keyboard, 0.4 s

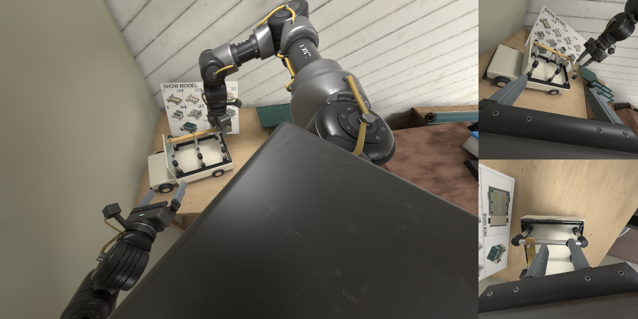R -81 556 502, 0 100 0, 57 0 -82, 38. L -223 473 191, 7 38 92, 93 -36 8, 110. Base. Head -52 57. Camera 790, 0 84 54, 100 0 0

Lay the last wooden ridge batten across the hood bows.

R> d91 f23 s3 q9
